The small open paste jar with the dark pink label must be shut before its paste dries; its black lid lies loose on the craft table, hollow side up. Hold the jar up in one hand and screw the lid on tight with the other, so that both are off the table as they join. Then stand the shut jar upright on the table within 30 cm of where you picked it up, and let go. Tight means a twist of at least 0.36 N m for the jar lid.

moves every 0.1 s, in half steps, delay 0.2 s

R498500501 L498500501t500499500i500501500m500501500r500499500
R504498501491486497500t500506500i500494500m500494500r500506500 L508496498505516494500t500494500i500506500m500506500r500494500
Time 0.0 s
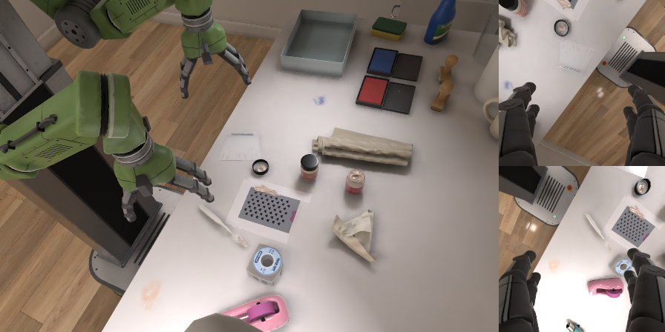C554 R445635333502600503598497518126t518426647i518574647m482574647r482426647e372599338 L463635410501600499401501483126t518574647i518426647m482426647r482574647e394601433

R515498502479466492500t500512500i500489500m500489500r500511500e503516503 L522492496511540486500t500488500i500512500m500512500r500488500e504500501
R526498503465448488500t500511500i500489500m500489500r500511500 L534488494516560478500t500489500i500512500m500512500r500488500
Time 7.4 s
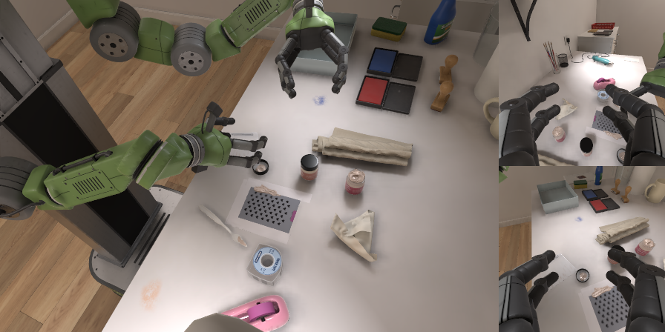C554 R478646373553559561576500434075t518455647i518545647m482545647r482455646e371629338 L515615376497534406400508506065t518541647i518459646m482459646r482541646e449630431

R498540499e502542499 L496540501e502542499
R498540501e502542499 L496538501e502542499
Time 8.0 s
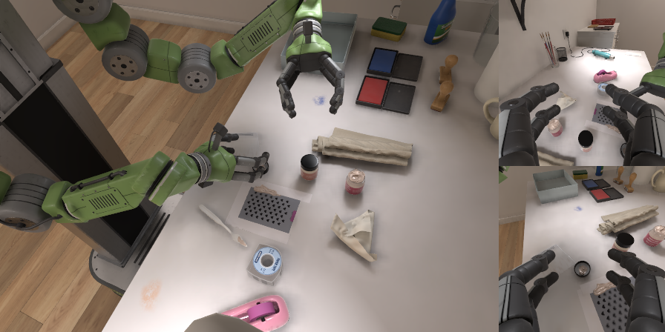C554 R478660373553559561576500434075t518455647i518545647m482545647r482455646e371644338 L515629376497534406400507506065t518541647i518459646m482459646r482541646e449644431

hold
hold
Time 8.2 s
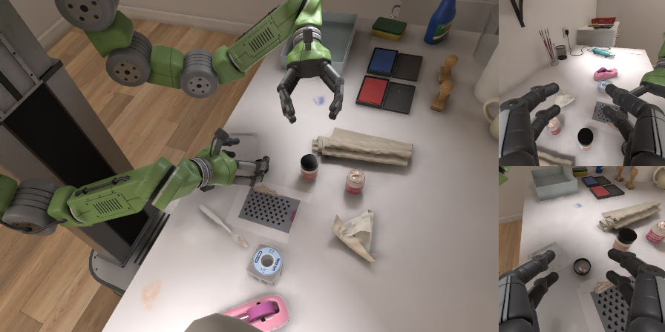C554 R478662373553559561575500434075t518455647i518545647m482545647r482455646e371645338 L515631376497534406400507506065t518541647i518459646m482459646r482541646e449646431

hold
R498500499
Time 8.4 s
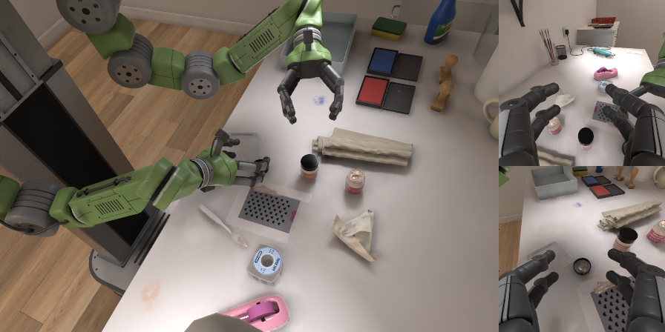C554 R478662373553559561575500434075t518455647i518545647m482545647r482455646e371646338 L515631376497534406400508506065t518541647i518459646m482459646r482541646e449646431

Rt500501500i500499500m500499500r500501500
R504506507t500505500i500495500m500495500r500505500
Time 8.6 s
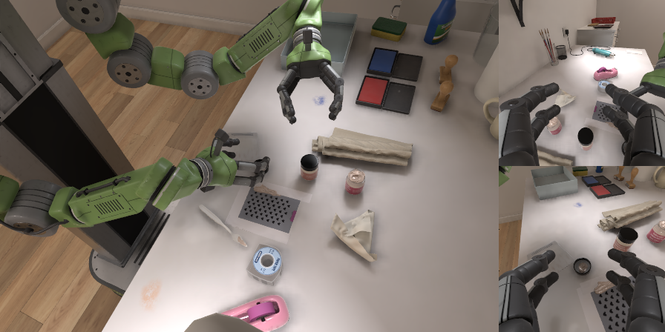C554 R478662373553559561575500434075t518455647i518545647m482545647r482455646e371646338 L515631376497534406400507506065t518541647i518459646m482459646r482541646e449646431

R513516517
R517526522t500502500i500497500m500497500r500503500
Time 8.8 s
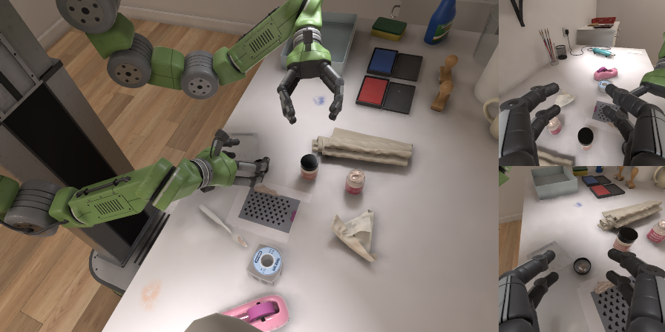C554 R478662373553559561575500434074t518455647i518545647m482545647r482455646e371646338 L515631376497534406400507506065t518541647i518459646m482459646r482541646e449646431

R518532524t500510498i500485498m500485498r500515498
R517538522t500501500i500498500m500498500r500502500
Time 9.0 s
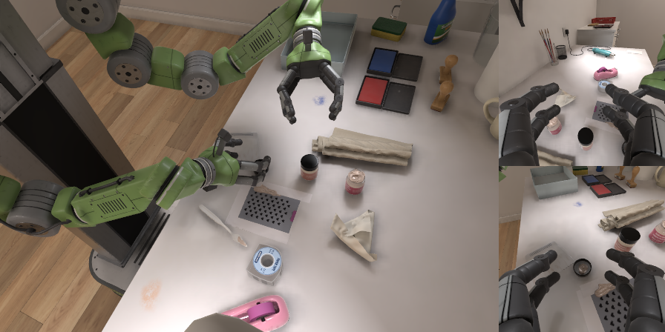C554 R480664375553559561576500435067t518459647i518541647m482541647r482459646e373647339 L515631376497534406400507506065t518541647i518459646m482459646r482541646e449646431

R514540519i500502500m500502500r500498500
R510536514
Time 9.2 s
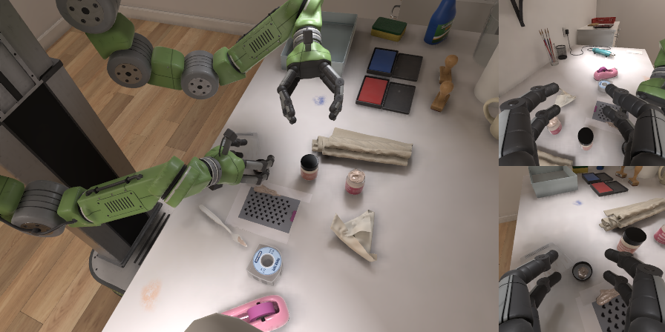C554 R482667377553559561576500435062t518461646i518538646m482538646r482462646e374647339 L515631376497534406400507506065t518541647i518459646m482459646r482541646e449646431

R505528509i500503500m500503500
R501520504
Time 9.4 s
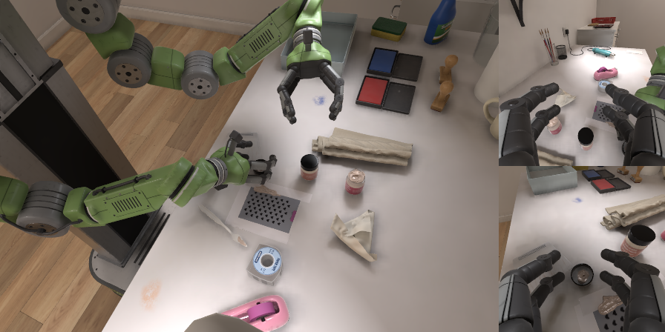C554 R484673380553559561576500435062t518461647i518538646m482538647r482462646e375649339 L515631376497534406400507506065t518541647i518459646m482459646r482541646e449646431

R500512500
R498506501
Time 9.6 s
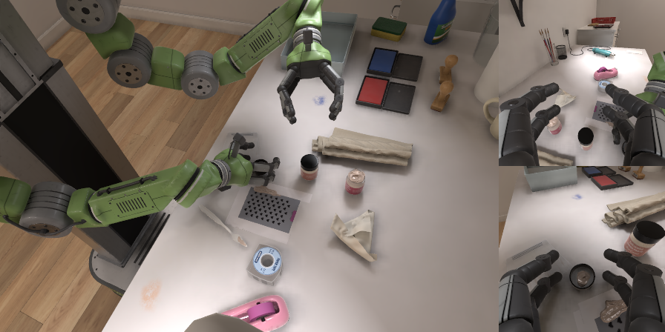C554 R485675381553559561576500435064t518460647i518540646m482540646r482461646e375649339 L515631376497534406400507506065t518541647i518459646m482459646r482541646e449646431

hold
Rr500500501
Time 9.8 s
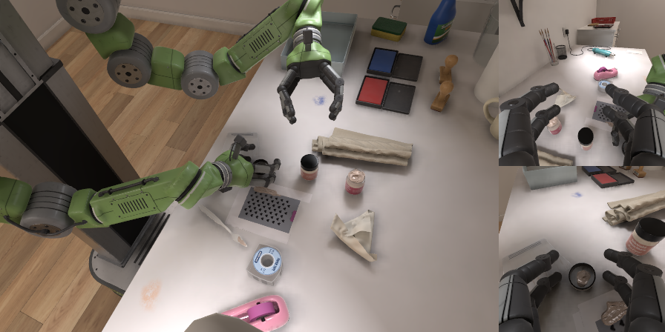C554 R485677381553559561576500434064t518460647i518540646m482540646r482460646e375650339 L515631376497534406400507506065t518541647i518459646m482459646r482541646e449646431

hold
R498502499t500501500i500499500m500499500r500501501
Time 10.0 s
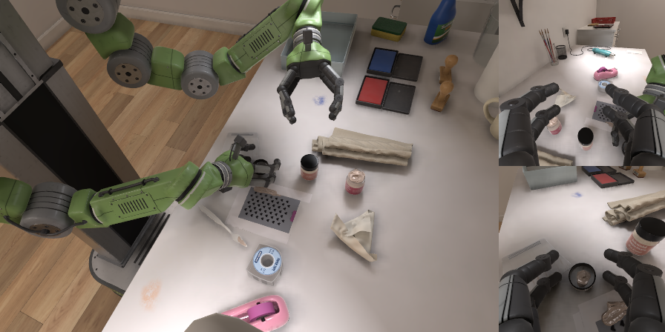C554 R485677381553559561576500434064t518460647i518540646m482540646r482461646e375650339 L515631376497534406400508506065t518541647i518459646m482459646r482541646e449646431

Rt500507500i500493500m500493500r500506500
R498500501t500512500i500488500m500488500r500512500
